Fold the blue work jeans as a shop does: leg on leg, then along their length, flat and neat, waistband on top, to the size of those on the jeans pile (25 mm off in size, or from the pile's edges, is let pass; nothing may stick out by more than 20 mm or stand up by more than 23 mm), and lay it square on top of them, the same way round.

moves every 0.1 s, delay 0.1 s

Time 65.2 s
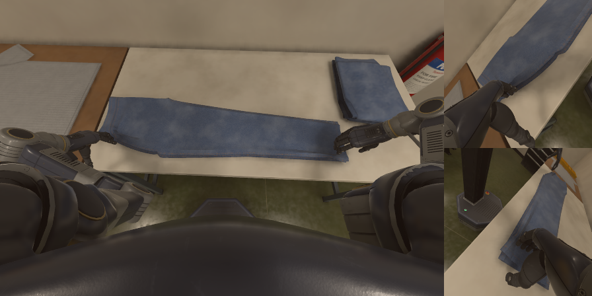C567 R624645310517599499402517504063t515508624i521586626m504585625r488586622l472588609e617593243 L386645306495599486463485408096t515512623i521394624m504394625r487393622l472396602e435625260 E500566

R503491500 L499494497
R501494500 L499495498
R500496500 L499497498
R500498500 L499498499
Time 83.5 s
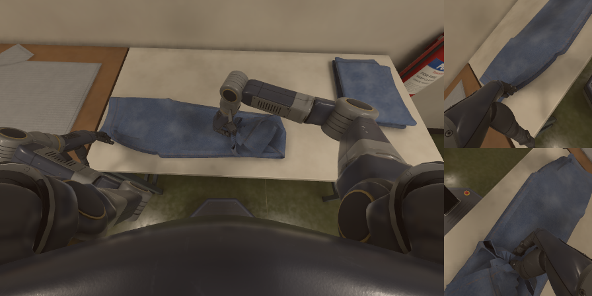C567 R510647329550587498413550504001t516535624i522550626m508551626r488547622l472549609e580588305 L386644305495599486463485408096t515512623i521394624m504394625r487393622l472396602e435625261 E500566

hold
R501499499
hold
hold
hold
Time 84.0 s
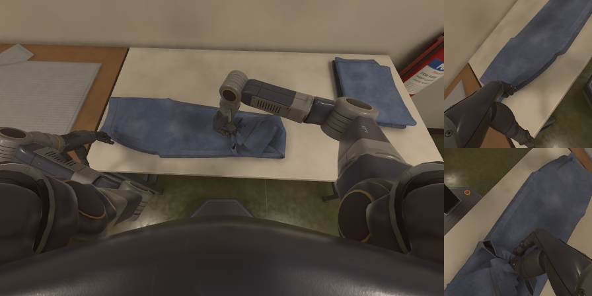C567 R511647329550586498414550504001t516535624i522550626m508551626r488547622l472549609e580587306 L386644305495599486463485408096t515512623i521394624m504394625r487393622l472396602e435625261 E500566

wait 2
R500500499500500501500t504536483i497478489
R500499499t502525490i498489495m496496497r499508501l498507502
R500499499500500503500t500501498i500512501m496513500r499519501l498517502
R499498499501500504500t499483500i500525500m498520500r500528500l499524501
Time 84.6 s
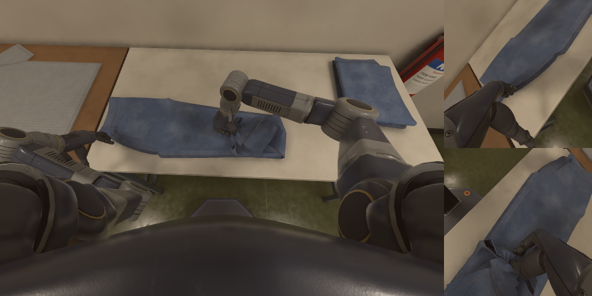C567 R510647329548588498413548503003t515536623i521554626m505554626r487554623l470556610e581588305 L386644305495599486463485408096t515512623i521394624m504394625r487393622l472396602e435625261 E500566

R499498499501500504500t500477501i499525499m498523500r500520500l502523499
R499498499500500504500i499520498m499518499r501509499
R499499499500500504500t500491500i500508499m499509499r500506499l502508499
R499499499500500504500t500499500i500501500
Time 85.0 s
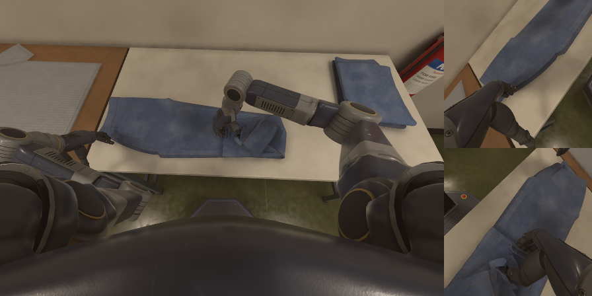C567 R509646329543590498410543504047t515515624i521578625m504577625r487573622l472578610e582589304 L386644305495599486463485408096t515512623i521394624m504394625r487393622l472396602e435625261 E500566

R499499499500500505500
R499498499501500505500r500502500
R500498499501500504500
R500499499500500503500
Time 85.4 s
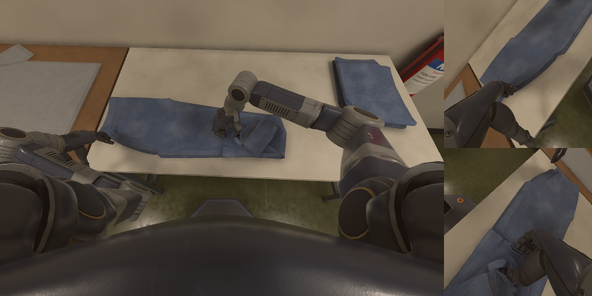C567 R508646329537593499407537504047t515516624i521578625m504578625r487578622l473580609e585591301 L386644305495599486463485408096t515512623i521394624m504394625r487393622l472396602e435625261 E500566

R500499499500500503500e503499499
R500499499
hold
hold
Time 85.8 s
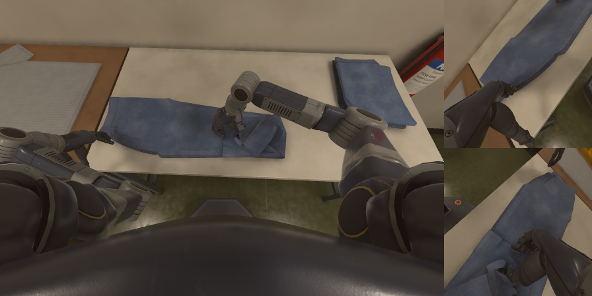C567 R508646329534594499406534504047t515516624i521578625m504578625r487578622l473580609e586591301 L386644305495599486463485408096t515512623i521394624m504394625r487393622l472396602e435625261 E500566

R499500498500500501500
R498500499
R497499499500500502500
R496499499500500503500
R494498499500500504500
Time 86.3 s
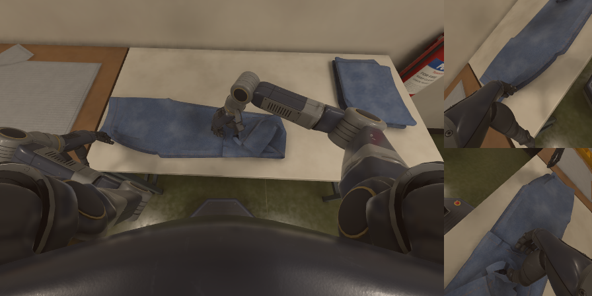C567 R507646329532595499405532504047t515516624i521578625m504578625r487578622l473580609e586592300 L386644305495599486463485408096t515512623i521394624m504394625r487393622l472396602e435625261 E500566

R493498500500500505500
R493498500501500505500
R493497499501500505500
R493496499500500505500
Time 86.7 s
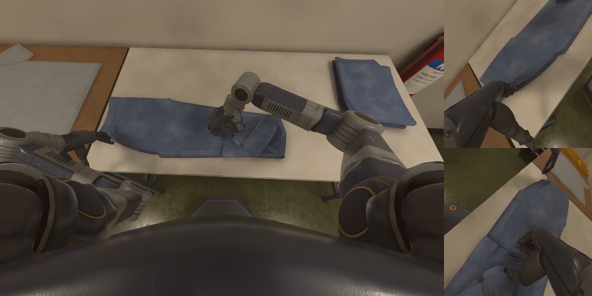C567 R504645329526597499404526504047t515516624i521578625m504578625r487578622l473580609e585593299 L386644305495599486463485408096t515512623i521394624m504394625r487393622l472396602e435625261 E500566

R494496499500500506500
R495496499500500506500
R496494499500500506500
R496492499501500505500
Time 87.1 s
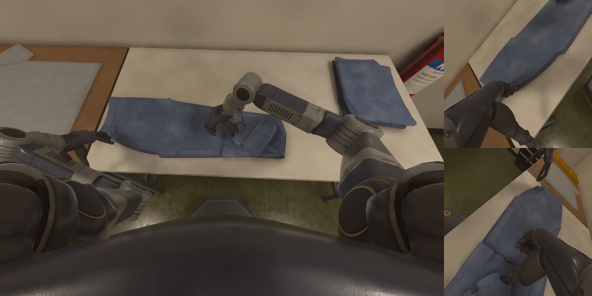C567 R500644329518598499402518504047t515516624i521578625m504578625r487578622l473580609e586595297 L386644305495599486463485408096t515512623i521394624m504394625r487393622l472396602e435625261 E500566

R496490499501500505500
R497487499500500506500
R497485499500500506500
R498483500500500505500
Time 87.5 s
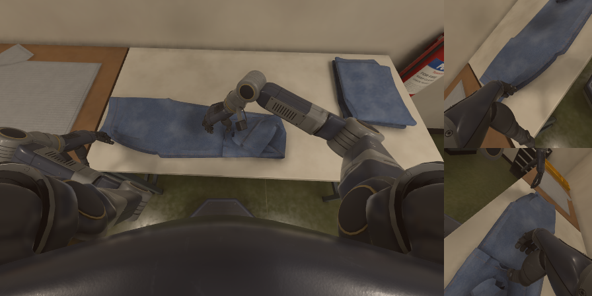C567 R498639329508600499400508504047t515516624i521578625m504578625r487578622l473580609e587596295 L386644305495599486463485408096t515512623i521394624m504394625r487393622l472396602e435625261 E500566

R498483500500500505500
R499485499500500504500e504496501
R500488499500500503500
R500491499
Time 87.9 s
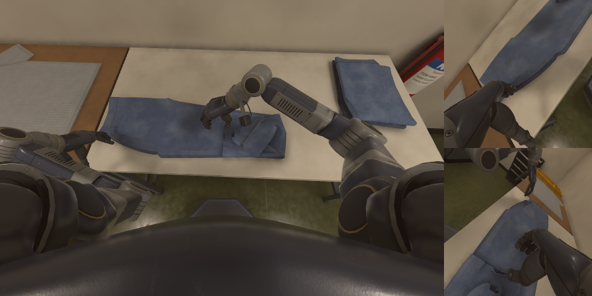C567 R497632329502600500400502504047t515516624i521578625m504578625r487578622l473580609e589595296 L386644305495599486463485408096t515512623i521394624m504394625r487393622l472396602e435625261 E500566

R500494499500500501500
hold
R501499499
hold
